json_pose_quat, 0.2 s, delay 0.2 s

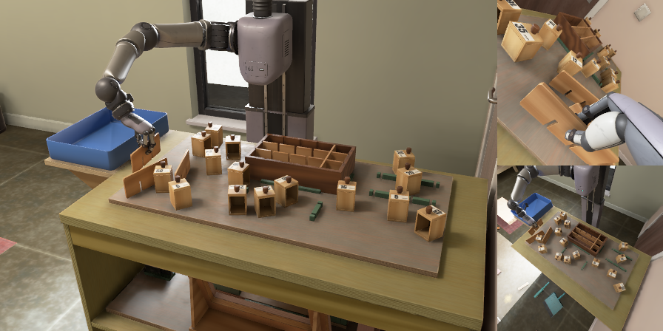R 569 -164 96, 0 0 -100, 2 100 0, 1, tips 12 30 105, 21 43 106, 6 45 106, -9 35 49. Base. Camera 1660 656 721, -81 -37 -46, -40 92 -3
{"arm": {"position": [0.569, -0.164, 0.096], "rotation": [0.000, 0.009, 1.000, 0.000], "gripper": 0.001, "thumb": [0.012, 0.030, 0.105], "index": [0.021, 0.043, 0.106], "middle": [0.006, 0.045, 0.106], "ring": [-0.009, 0.035, 0.049]}, "base": [0.000, 0.000, 0.000]}

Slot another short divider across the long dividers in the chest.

{"arm": {"position": [0.546, -0.100, 0.161], "rotation": [0.000, 0.008, 1.000, 0.000], "gripper": 0.000, "thumb": [0.013, 0.038, 0.102], "index": [0.019, 0.039, 0.105], "middle": [0.005, 0.041, 0.103]}}
